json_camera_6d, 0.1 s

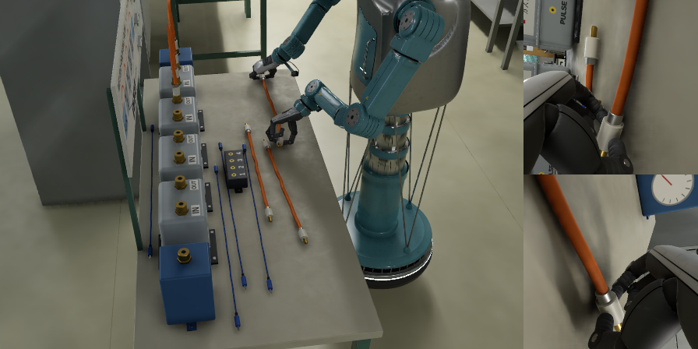R 1 -384 2371, -7 32 94, -99 10 -11, 7, tips 18 30 106, 19 62 108, 7 44 67. L 59 -99 2022, -15 98 14, 96 18 -22, 7, tips 18 -31 107, 18 -62 107, 6 -44 65. Base. Camera 1204, -1 -78 -63
{"right": {"position": [0.001, -0.384, 2.371], "rotation": [0.131, 0.942, -0.309, -0.989, 0.101, -0.111], "gripper": 0.007, "thumb": [0.018, 0.030, 0.106], "index": [0.019, 0.062, 0.108], "middle": [0.007, 0.044, 0.067]}, "left": {"position": [0.059, -0.099, 2.022], "rotation": [0.241, -0.099, 0.965, 0.958, 0.181, -0.221], "gripper": 0.007, "thumb": [0.018, -0.031, 0.107], "index": [0.018, -0.062, 0.107], "middle": [0.006, -0.044, 0.065]}, "base": [0.000, 0.000, 0.000]}

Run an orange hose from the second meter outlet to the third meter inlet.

{"right": {"position": [-0.001, -0.405, 2.348], "rotation": [0.101, 0.902, -0.419, -0.989, 0.046, -0.140], "gripper": 0.000, "thumb": [0.018, 0.036, 0.103], "index": [0.020, 0.053, 0.104], "middle": [0.007, 0.044, 0.064]}, "left": {"position": [0.056, -0.120, 2.001], "rotation": [0.206, -0.188, 0.960, 0.955, 0.252, -0.155], "gripper": 0.000, "thumb": [0.020, -0.048, 0.098], "index": [0.021, -0.047, 0.100], "middle": [0.006, -0.045, 0.063]}, "base": [0.000, 0.000, 0.000]}
